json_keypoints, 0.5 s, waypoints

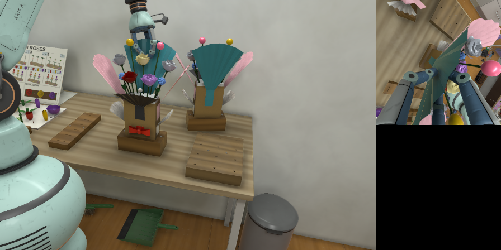R 168 -503 306, -40 -4 -92, -69 67 27, 0, tips 0 -10 147, 6 4 146, -6 4 146. Base. Camera -741 -53 570, 72 -51 -47, -55 -83 7
{"arm": {"points": [215.1, -498.6, 416.0, 174.6, -510.2, 303.2, 160.6, -496.7, 308.6], "thumb": [0.0, -10.3, 146.7], "index": [5.9, 3.9, 145.8], "middle": [-5.8, 3.8, 146.2]}, "base": [0.0, 0.0, 0.000]}

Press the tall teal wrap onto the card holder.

{"arm": {"points": [218.6, -502.3, 414.7, 181.4, -516.9, 299.7, 153.4, -489.8, 312.6], "thumb": [0.0, -19.2, 146.7], "index": [15.1, 8.9, 146.5], "middle": [-17.6, 10.0, 146.5]}, "base": [-0.2, -0.2, 0.000]}
